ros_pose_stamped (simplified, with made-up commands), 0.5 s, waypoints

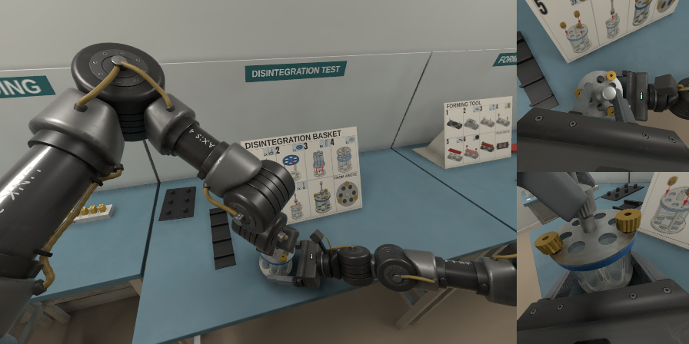R 478 -16 16, 21 90 -39, 97 -22 0, 95. L 478 -13 121, 49 -19 -85, -35 -94 0, 36. Base. Camera 137 7 583, 80 7 -59, 9 -100 0
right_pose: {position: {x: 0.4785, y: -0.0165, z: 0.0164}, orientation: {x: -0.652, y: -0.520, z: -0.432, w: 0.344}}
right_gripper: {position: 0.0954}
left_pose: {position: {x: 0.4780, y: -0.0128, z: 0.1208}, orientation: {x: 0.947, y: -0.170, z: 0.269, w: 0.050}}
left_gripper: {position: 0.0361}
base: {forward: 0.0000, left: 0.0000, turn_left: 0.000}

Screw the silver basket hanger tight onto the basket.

right_pose: {position: {x: 0.4783, y: -0.0164, z: 0.0163}, orientation: {x: -0.652, y: -0.520, z: -0.431, w: 0.344}}
right_gripper: {position: 0.0855}
left_pose: {position: {x: 0.4794, y: -0.0122, z: 0.1182}, orientation: {x: 0.979, y: -0.177, z: 0.097, w: 0.018}}
left_gripper: {position: 0.0331}
